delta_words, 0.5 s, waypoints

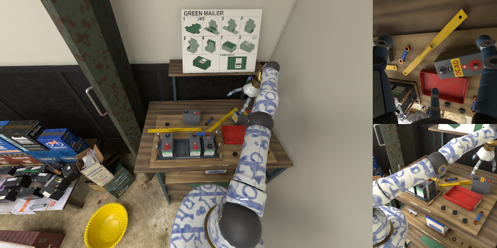R 340 542 679, -28 94 18, 78 33 -53, 142, tips 0 -82 147, 71 41 147, -71 41 147. Base. Camera 1550, 0 74 67, 100 0 0

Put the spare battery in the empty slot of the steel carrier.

R left 49 up 1 near 58 ccw 34 tipleft 1i500500500m500500500 B500500500
